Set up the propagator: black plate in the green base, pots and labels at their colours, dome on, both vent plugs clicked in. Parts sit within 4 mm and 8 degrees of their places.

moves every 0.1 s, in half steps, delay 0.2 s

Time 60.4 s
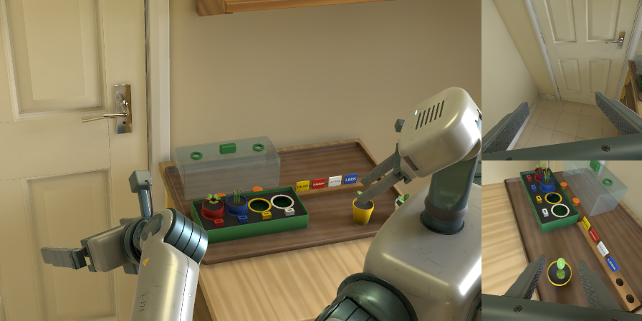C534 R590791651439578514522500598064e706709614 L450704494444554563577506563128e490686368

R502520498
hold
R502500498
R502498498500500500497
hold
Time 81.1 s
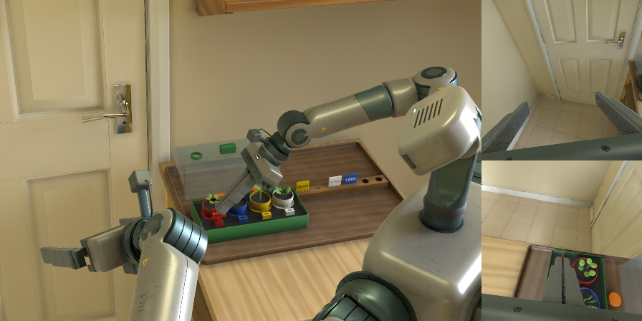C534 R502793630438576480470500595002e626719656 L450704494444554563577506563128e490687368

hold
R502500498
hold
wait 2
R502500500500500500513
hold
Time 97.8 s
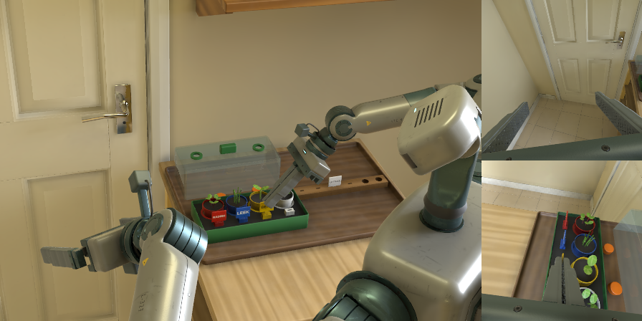C534 R531793640439577481470500595002e654719650 L450704494444554563577506563128e490686368

hold
hold
hold
R500498500500500500513
hold
hold
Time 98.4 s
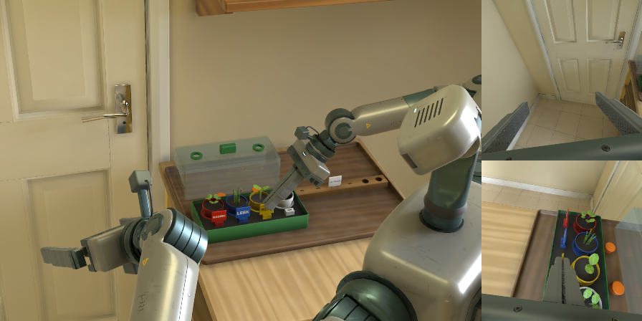C534 R531795639439577481470500595002e654720651 L450704494444554563577506563128e490686368

hold
R502494498
R502472498
R506448502
R519442513
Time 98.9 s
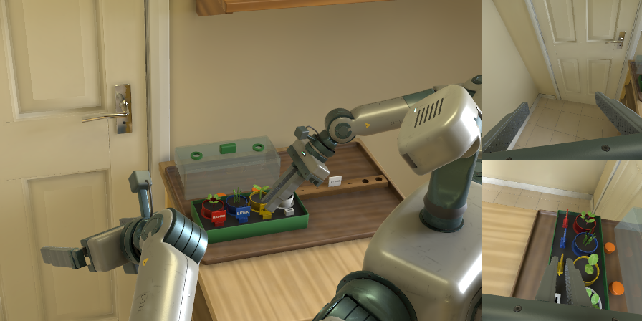C534 R531795640439577481470500595015e654720651 L450704494444554563577506563128e490686368

R536454530
R560478552
R579492573
R592502584
R598504588
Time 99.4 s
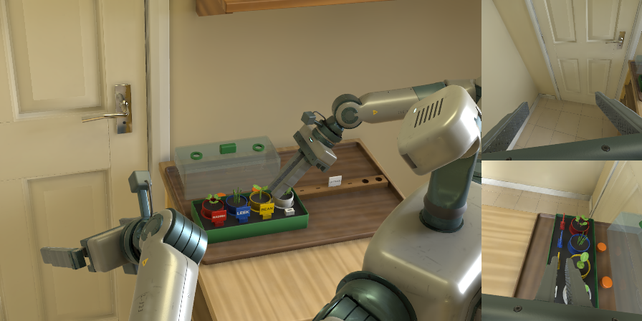C534 R536786644439577481470500595015e660717649 L450704493444554563577506563128e490686368

R598504588502500500500
R598506588
R598506588502500498500
R596504588
R594504584
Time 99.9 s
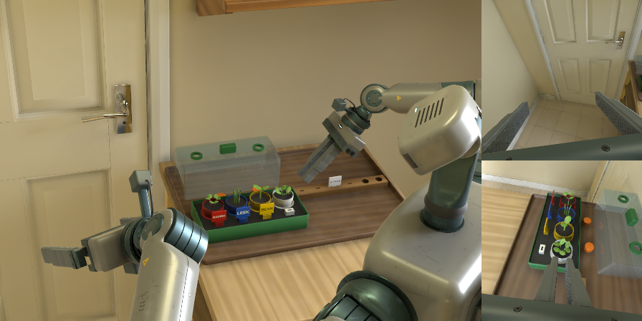C534 R556787662439577481470500595015e674717642 L450704494444554563577506563128e490686368

R587506578
R568516560
R547530539
R523538518
R509536507
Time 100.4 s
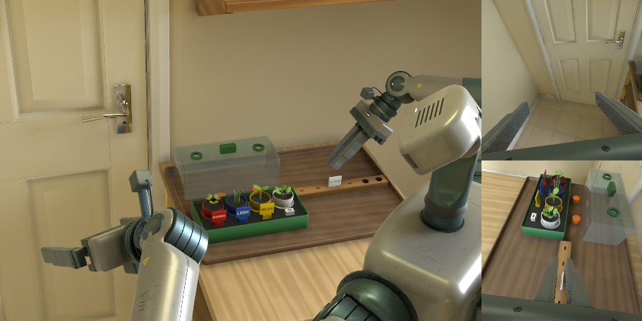C534 R575789679439577481470500595015e679716639 L450704494444554563577506563128e490686368

R502524500
hold
R502502498
hold
hold
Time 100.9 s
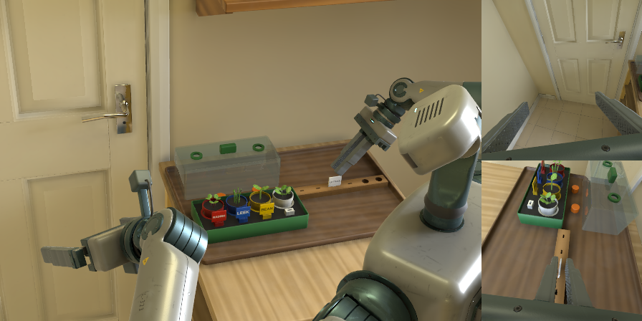C534 R578795682440577481470500595015e678717640 L450704494444554563577506563128e490686368

hold
R500514498
R500528496
R500536496
R500532498
R502518498
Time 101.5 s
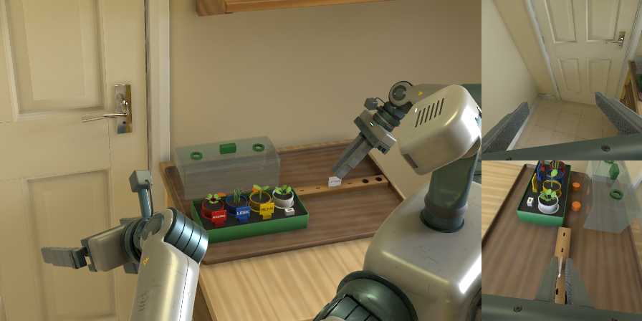C534 R578799682440578481470500595015e677717640 L450704494444554563577506563128e490686368

R502508498
hold
R502498498500500498495
hold
R500498498500500500497
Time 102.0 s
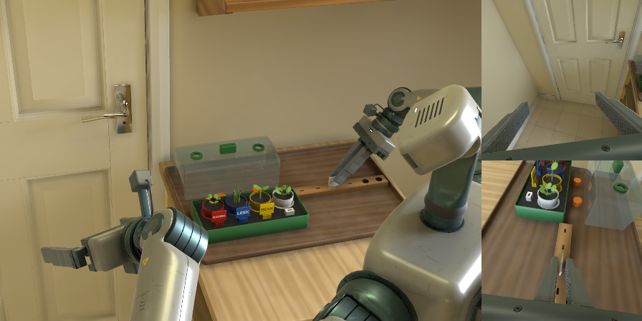C534 R578802682440578481470500595013e676718641 L450704494444554563577506563128e490686368

R500498498
R500494498500500500497
R502478498
R500456498
R495426490
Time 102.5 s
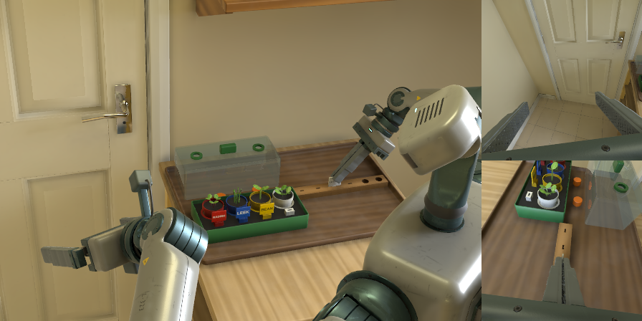C534 R578802682440578481470500595002e676718641 L450704494444554563577506563128e490686368

R485406481
R467402458500500500504
R447416433
R430444413
R419470403
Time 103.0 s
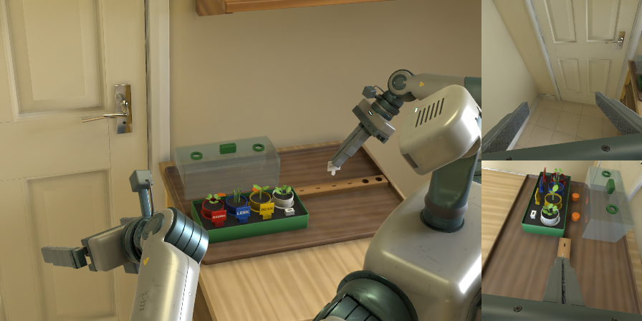C534 R574786678440578481470500596002e679716639 L450704494444554563577506563128e490686368

R415488397
R415496396
R415500394
R419504399e456504525 Le500500500
R434520418e456504525
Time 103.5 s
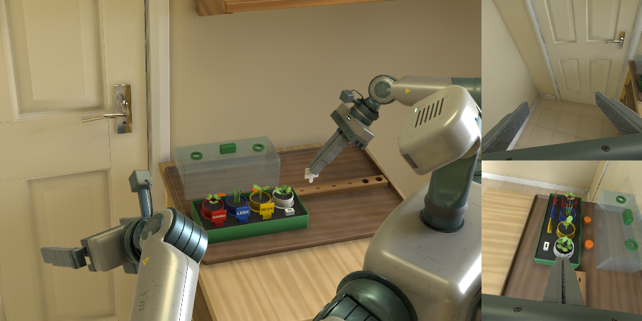C534 R557781658441578481470500596002e677716640 L450704494444554563577506563128e490686368

R454538443500500502500e463504519
R476546466
R493542484
R500526496
hold
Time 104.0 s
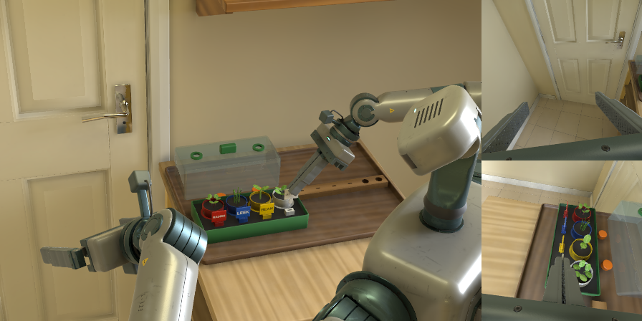C534 R545787644440578481470500595002e669717645 L450704494444554563577506563128e490686368

R502502500
hold
hold
R502504498
R504510498
R502516498
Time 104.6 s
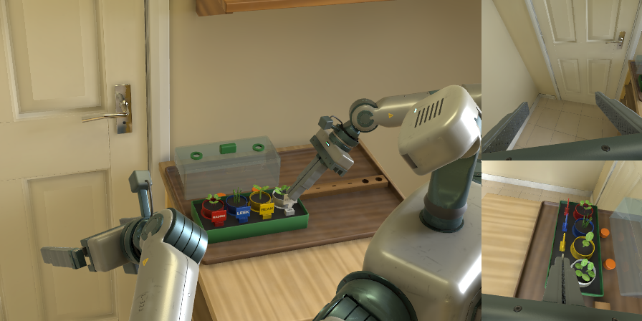C534 R546790644440578481470500595002e668718645 L450704494444554563577506563128e490686368

R502518498
R502518498
R502516498
hold
hold
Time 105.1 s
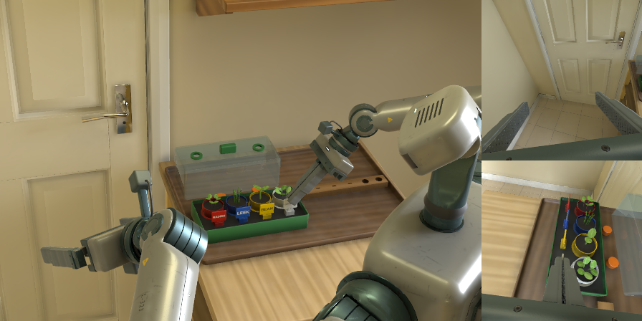C534 R546794644440578481470500595002e667718645 L450704494444554563577506563128e490686368

hold
hold
R500498500500500500513
hold
hold
R502498498
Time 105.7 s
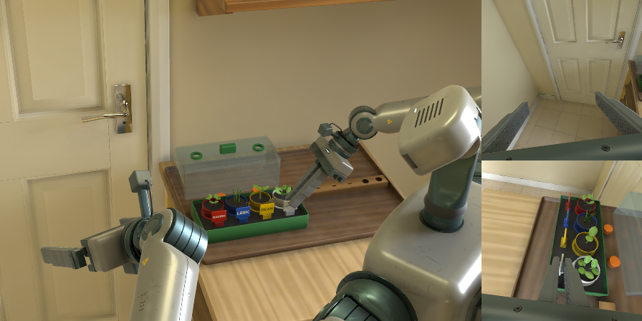C534 R546795644440578481470500595015e667719645 L450704494444554563577506563128e490686368

R500482500500502500500
R496454504500504500500
R485436515502514502505
R472438528502528502500
R461452541502540502504
R455466547500548504500
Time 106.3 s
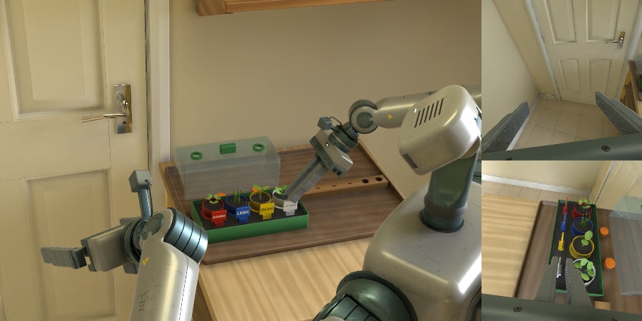C534 R545789645440578483473500596020e668718645 L450704494444554563577506563128e490686368

R451474551502550504504
R453478551502550504500
R453480549502548504504e453496519
R455480549502548504500e447496520
R457480549502550504504e443496520
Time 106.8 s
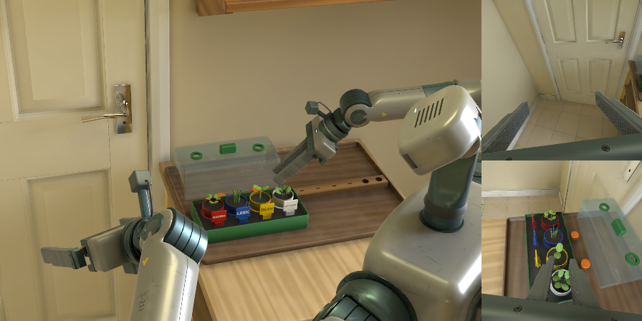C534 R536782655436577504505499600028e663717648 L450704494444554563577506563128e490686368

R457480551502550504500
R459480551502550504504
R459480551502550504500
R459480549502550504505
R459480549502550504500
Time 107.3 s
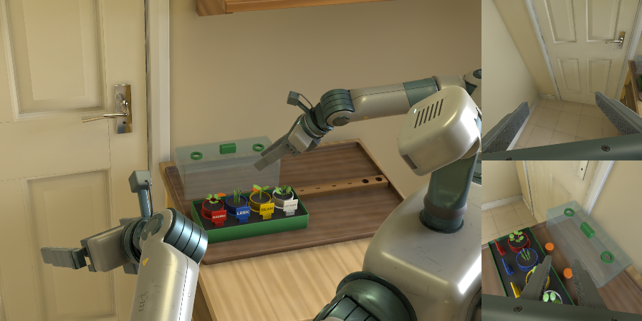C534 R526778666440575527539498592040e651717652 L450704494444554563577506563128e490686368

R461480549502548504504
R461480549502548502500
R461480547502548502504e402496509
R463480547502550502500e398496505
R463480547502550504504e400494501 Le498498500
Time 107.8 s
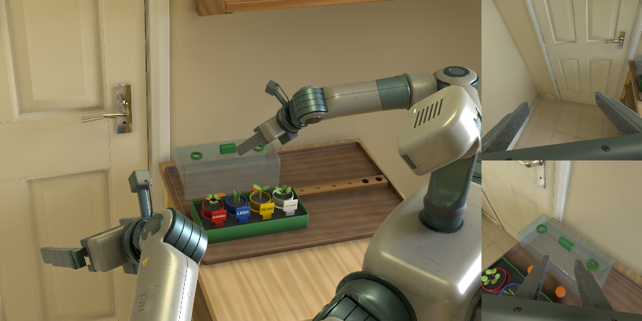C534 R517775677452574548569499572049e634718655 L450704494444554563577506563128e490686368

R463480547502550504500e396498497
R467488542502546504503e403498494
R470502538502542502500
R480518529502532502500
R489530517
